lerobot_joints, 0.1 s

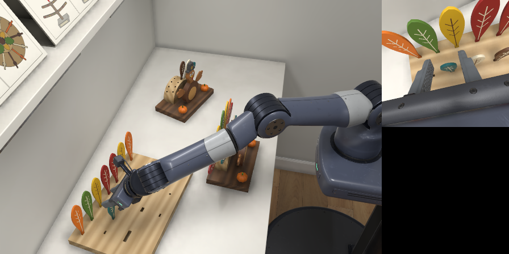R joints -33 85 21 -40 45 -118, 784 342 135, 69 -10 -72, -14 -99 0, 44. Torso joints 577. Base. Camera 383 1001 1096, 16 -72 -68, -98 -22 0
{"j1.pos": -32.6, "j2.pos": 84.6, "j3.pos": 21.0, "j4.pos": -39.6, "j5.pos": 45.5, "j6.pos": -118.2, "grip.pos": 40, "t1.pos": 577.2, "forward.pos": 0.0, "left.pos": 0.0, "turn_left.pos": 0.0}

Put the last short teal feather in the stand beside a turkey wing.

{"j1.pos": -32.6, "j2.pos": 85.0, "j3.pos": 20.5, "j4.pos": -39.5, "j5.pos": 45.6, "j6.pos": -118.3, "grip.pos": 40, "t1.pos": 577.1, "forward.pos": 0.1, "left.pos": -0.1, "turn_left.pos": 0.0}
